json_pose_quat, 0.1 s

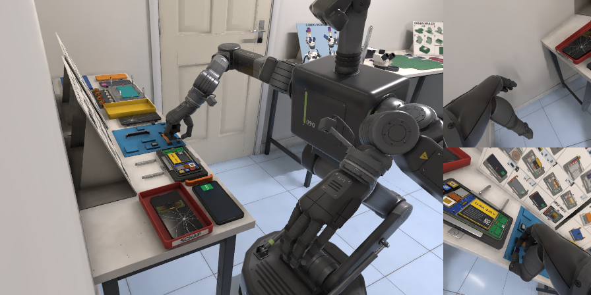R 417 -345 817, 0 0 -100, 99 -14 0, 6, tips 18 31 107, 18 61 108, 6 44 66, -10 41 59, -22 41 53. L 453 301 939, 0 0 -100, -100 0 0, 96, tips 15 12 123, 21 -106 124, 4 -106 125, -13 -107 122, -28 -104 102. Base. Camera 815 553 1341, -47 -73 -49, -85 52 6
{"right": {"position": [0.417, -0.345, 0.817], "rotation": [0.001, -0.755, -0.656, -0.001], "gripper": 0.006, "thumb": [0.018, 0.031, 0.107], "index": [0.018, 0.061, 0.108], "middle": [0.006, 0.044, 0.066], "ring": [-0.010, 0.041, 0.059], "little": [-0.022, 0.041, 0.053]}, "left": {"position": [0.453, 0.301, 0.939], "rotation": [0.001, 0.707, -0.707, -0.001], "gripper": 0.096, "thumb": [0.015, 0.012, 0.123], "index": [0.021, -0.106, 0.124], "middle": [0.004, -0.106, 0.125], "ring": [-0.013, -0.107, 0.122], "little": [-0.028, -0.104, 0.102]}, "base": [0.000, 0.000, 0.000]}

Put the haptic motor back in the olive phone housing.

{"right": {"position": [0.417, -0.345, 0.823], "rotation": [0.001, -0.754, -0.656, 0.000], "gripper": 0.000, "thumb": [0.018, 0.038, 0.104], "index": [0.019, 0.054, 0.105], "middle": [0.006, 0.044, 0.063], "ring": [-0.010, 0.041, 0.057], "little": [-0.022, 0.042, 0.051]}}
